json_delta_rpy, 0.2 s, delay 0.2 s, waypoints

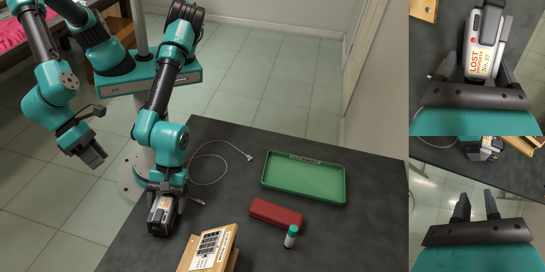R 738 -235 154, 47 48 -74, 88 -21 42, 29. L 844 -85 33, 42 -23 -88, -48 -88 0, 74. Camera 1361 -145 743, -71 23 -67, 31 95 0

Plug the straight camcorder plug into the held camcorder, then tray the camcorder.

{"right": {"position": {"x": -0.4, "y": 0.7, "z": 0.0}, "rotation": {"roll": -0.2, "pitch": -0.2, "yaw": 0.0}}, "left": {"position": {"x": -0.7, "y": 0.5, "z": 0.5}, "rotation": {"roll": 0.1, "pitch": 0.2, "yaw": 0.0}, "grip": 0.36}}
